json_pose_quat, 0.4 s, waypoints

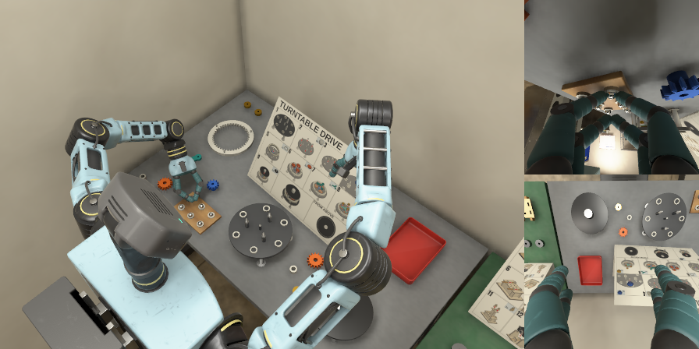R 554 -118 379, 0 0 -100, 0 100 0, 112, tips 19 -66 131, 19 66 131, -19 66 131, -19 -66 131. L 382 364 36, -27 -63 -73, 92 -39 0, 10, tips 18 13 131, 19 -14 130, -19 -6 130, -19 6 130. Base. Camera -75 -466 1310, 42 45 -79, 70 -71 -4
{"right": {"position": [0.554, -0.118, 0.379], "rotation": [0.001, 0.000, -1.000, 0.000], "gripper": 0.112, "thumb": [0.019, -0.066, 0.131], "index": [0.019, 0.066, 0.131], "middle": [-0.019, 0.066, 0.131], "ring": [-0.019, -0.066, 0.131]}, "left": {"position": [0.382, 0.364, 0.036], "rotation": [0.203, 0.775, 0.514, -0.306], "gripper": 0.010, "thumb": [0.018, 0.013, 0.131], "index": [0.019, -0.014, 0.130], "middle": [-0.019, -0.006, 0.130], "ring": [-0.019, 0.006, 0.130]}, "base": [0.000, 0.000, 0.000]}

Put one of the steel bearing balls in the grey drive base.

{"left": {"position": [0.380, 0.364, 0.042], "gripper": 0.000, "thumb": [0.018, 0.010, 0.130], "index": [0.019, -0.008, 0.129], "middle": [-0.019, -0.002, 0.129], "ring": [-0.019, 0.002, 0.128]}}
